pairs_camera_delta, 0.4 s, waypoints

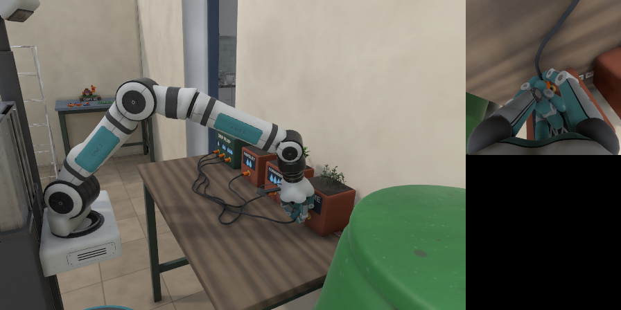R 202 188 929, 21 84 50, 76 -46 46, 23, tips 0 32 90, 12 -6 148, -8 -14 107, 3 -11 123, -7 -10 146. Base. Camera 1338, 2 -94 -34

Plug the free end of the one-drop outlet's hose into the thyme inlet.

position x=+11 y=-6 z=+4 rotation rx=+3.2 ry=+10.5 rz=-2.1 grip=+8 thumb thumb_x=+0 thumb_y=-4 thumb_z=+11 index index_x=-10 index_y=+6 index_z=-6 middle middle_x=-4 middle_y=-3 middle_z=-13 ring ring_x=+10 ring_y=-7 ring_z=-18 little little_x=+6 little_y=+9 little_z=-4 | base forward=+0 left=+0 turn_left=+0.0
